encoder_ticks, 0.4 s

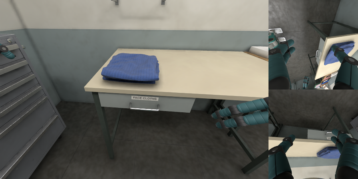R joints 99 73 -125 132 27 -43 7, 405 -236 852, 48 13 -87, -25 97 1, 101, tips 0 -60 145, 12 59 147, -12 59 147. L joints 109 105 -121 119 -82 40 26, 408 387 950, 34 -21 -91, 94 1 35, 104, tips 0 61 146, 12 -60 147, -12 -60 147. Torso joints 486. Base. Head 6 34. Camera 196 8 1060, 82 8 -56, 10 -100 0
3170,2883,622,3554,2357,1556,2130,101,0,-60,145,12,59,147,-12,59,147,3290,3240,669,3402,1119,2507,2348,104,0,61,146,12,-60,147,-12,-60,147,486,0,0,2048,2112,2438

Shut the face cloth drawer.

3203,2905,603,3570,2399,1561,2100,109,0,-64,145,12,63,147,-12,63,147,3290,3240,669,3402,1120,2507,2348,110,0,63,146,12,-63,147,-12,-63,147,486,0,0,2048,2110,2438
